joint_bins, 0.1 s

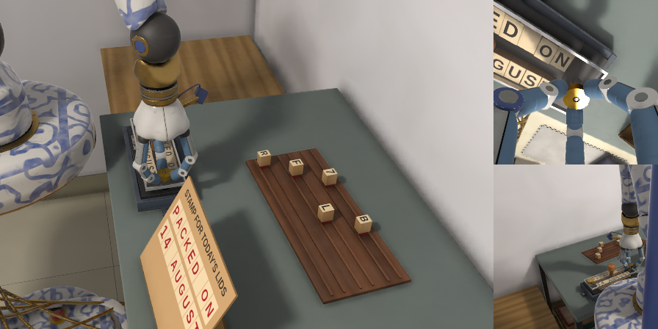R joints -5 21 -31 138 26 26 40, 338 -114 863, 0 1 -100, 5 -100 -1, 20, tips 0 -18 146, 15 8 145, -17 8 145. Torso joints 527. Base. Camera 241 -929 1499, 23 76 -61, 96 -27 3

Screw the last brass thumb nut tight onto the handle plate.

119 131 117 128 137 131 164 10 128 128 128 128 128 128 128 128 128 128 128 128 128
